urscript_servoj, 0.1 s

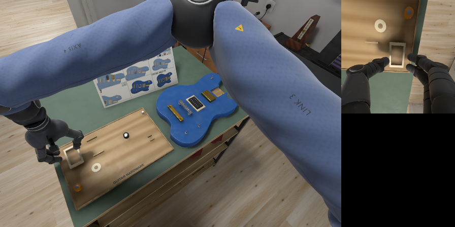R joints 109 -9 -111 81 -69 22 82, 726 282 79, 0 0 -100, -15 99 0, 44, tips 0 -34 176, 15 33 178, -15 33 178. Torso joints 637. Base. Camera 328 86 699, 51 -30 -81, -44 -90 5
servoj([1.9022, -0.1499, -1.9349, 1.4142, -1.2094, 0.3817, 1.4235])
rq_move(181)
set_thumb([0.000, -0.034, 0.176])
set_index([0.015, 0.033, 0.178])
set_middle([-0.015, 0.033, 0.178])
set_torso([0.637])
set_base([0.000, 0.000, 0.0000])

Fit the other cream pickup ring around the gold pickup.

servoj([1.8972, -0.1500, -1.9372, 1.4138, -1.2073, 0.3773, 1.4233])
set_middle([-0.015, 0.032, 0.178])
set_base([0.000, 0.000, 0.0001])
